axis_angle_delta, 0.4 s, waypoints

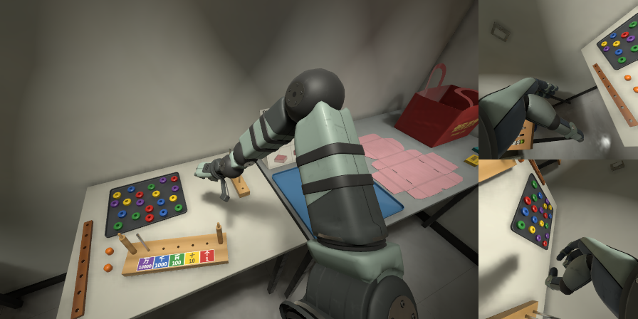R 573 -266 176, 35 -29 -89, 78 62 10, 9, tips 14 24 91, 15 55 91, 5 36 62, -9 34 55. L 541 288 309, 0 1 -100, -99 -13 0, 81, tips 13 10 103, 18 -89 104, 3 -89 105, -11 -90 102. Base. Head -38 42. Camera 120 -52 711, 58 -46 -67, -62 -78 0

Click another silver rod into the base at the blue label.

right position: 1.8 -16.5 -1.6; rotation: -0.02 0.01 -1.00 15.7; gripper: 0.9; thumb: 0.0 0.0 0.0; index: 0.0 0.0 0.0; middle: 0.0 0.0 0.0; ring: 0.0 0.0 0.0
left position: 0.0 0.0 0.0
base: 0.0 0.0 0.0
